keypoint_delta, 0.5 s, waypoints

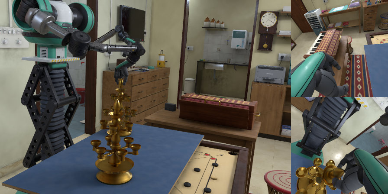R -124 249 1629, 3 100 0, -84 2 54, 15, tips 15 27 124, 15 70 125, 6 43 74, -10 40 66, -21 39 59. L -77 120 2002, 3 93 -36, -100 1 -7, 28, tips 15 -17 124, 15 -76 126, 7 -43 74, -10 -40 66, -22 -39 60. Base. Camera 581, 1 20 98, 100 -6 0

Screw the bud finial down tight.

R500500501487500506513499492t502520494i503477493m500500495r500500495l501501496 L500500500496500500505500500t500500500i500500500m500500500l500500499 B500500500
